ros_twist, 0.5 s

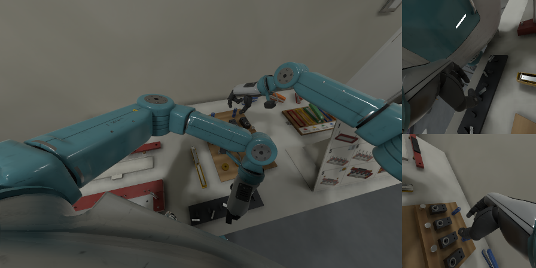R 600 24 147, 4 9 -99, 35 93 10, 20, tips 15 22 124, 15 72 126, 6 43 74. L 253 -42 57, 0 0 -100, 100 1 0, 9, tips 17 -30 106, 18 -65 108, 6 -43 74. Base. Camera 153 24 534, 56 20 -80, 33 -94 0

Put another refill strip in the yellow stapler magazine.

right_twist: {linear: {x: 0.000, y: 0.000, z: 0.000}, angular: {x: 0.00, y: 0.00, z: 0.00}}
right_gripper: {position: 0.001}
right_thumb: {thumb_x: 0.009, thumb_y: 0.063, thumb_z: -0.017}
right_index: {index_x: 0.012, index_y: 0.039, index_z: 0.002}
right_middle: {middle_x: 0.000, middle_y: 0.000, middle_z: 0.000}
left_twist: {linear: {x: 0.000, y: 0.000, z: 0.000}, angular: {x: 0.00, y: 0.00, z: 0.00}}
left_gripper: {position: 0.009}
left_thumb: {thumb_x: 0.000, thumb_y: 0.000, thumb_z: 0.000}
left_index: {index_x: 0.000, index_y: 0.000, index_z: 0.000}
left_middle: {middle_x: 0.000, middle_y: 0.000, middle_z: 0.000}
cmd_vel: {linear: {x: 0.000, y: 0.000}, angular: {z: 0.000}}
